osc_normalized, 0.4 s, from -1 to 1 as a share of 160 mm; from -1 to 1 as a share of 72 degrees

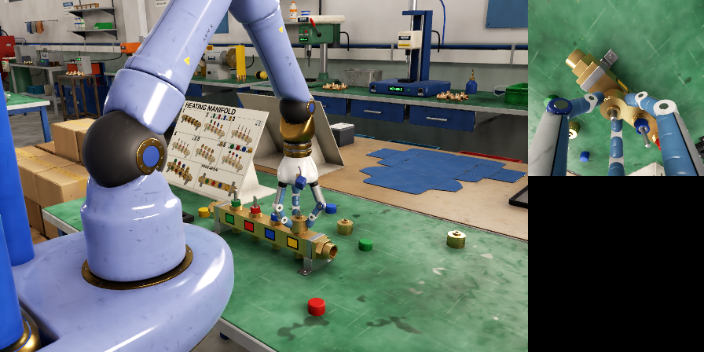R 484 50 100, 0 0 -100, -25 97 0, 34, tips 0 -28 146, 19 12 146, -21 14 146. Base. Camera -257 -576 506, 68 67 -30, 69 -72 -3

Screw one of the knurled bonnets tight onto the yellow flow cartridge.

[0.006, 0.000, -0.001, -0.003, 0.000, -0.618, 0.73, 0.000, 0.021, -0.008, -0.024, -0.017, -0.014, 0.027, -0.023, -0.016, 0.000, 0.000, 0.000]
